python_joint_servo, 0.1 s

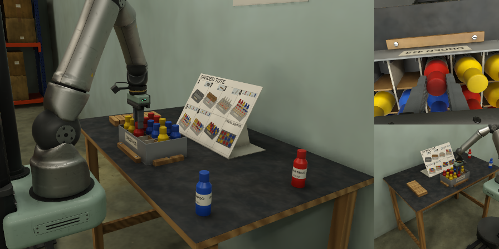R joints -12 23 33 115 -17 47 55, 383 285 116, 0 0 -100, 0 100 0, 26. Torso joints 522. Base. Camera -97 -867 482, 50 82 -28, 86 -52 1
arm.servo_j([-0.211, 0.400, 0.575, 2.009, -0.294, 0.816, 0.951])
arm.gripper.move(0.026)
torso.move(0.522)
base.move(0.000, 0.000, 0.000)

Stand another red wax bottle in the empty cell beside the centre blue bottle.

arm.gripper.move(0.042)
